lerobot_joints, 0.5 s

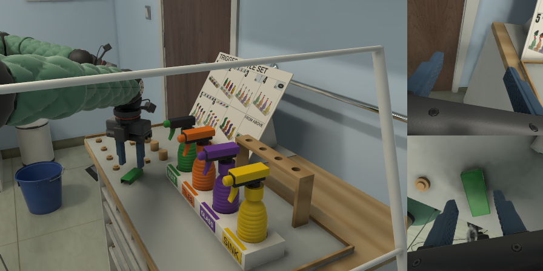R joints 108 36 -110 116 -80 76 15, 665 -61 58, -1 0 -100, 88 -48 -1, 46. L joints 85 96 -88 138 27 -51 -107, 646 503 149, 91 10 -40, 12 -99 1, 78. Torso joints 566. Base. Camera 751 -970 498, 11 92 -38, 99 -12 0
{"right_j1.pos": 108.0, "right_j2.pos": 35.6, "right_j3.pos": -109.6, "right_j4.pos": 116.0, "right_j5.pos": -80.4, "right_j6.pos": 75.6, "right_j7.pos": 15.4, "right_grip.pos": 42, "left_j1.pos": 85.2, "left_j2.pos": 95.6, "left_j3.pos": -88.1, "left_j4.pos": 137.6, "left_j5.pos": 26.7, "left_j6.pos": -51.4, "left_j7.pos": -106.6, "left_grip.pos": 71, "t1.pos": 566.2, "forward.pos": 0.0, "left.pos": 0.0, "turn_left.pos": 0.0}

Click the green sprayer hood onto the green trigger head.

{"right_j1.pos": 106.7, "right_j2.pos": 35.6, "right_j3.pos": -110.6, "right_j4.pos": 116.3, "right_j5.pos": -82.8, "right_j6.pos": 74.8, "right_j7.pos": 16.1, "right_grip.pos": 42, "left_j1.pos": 85.2, "left_j2.pos": 95.6, "left_j3.pos": -88.1, "left_j4.pos": 137.5, "left_j5.pos": 26.7, "left_j6.pos": -51.4, "left_j7.pos": -106.6, "left_grip.pos": 71, "t1.pos": 566.1, "forward.pos": 0.0, "left.pos": -0.1, "turn_left.pos": 0.0}
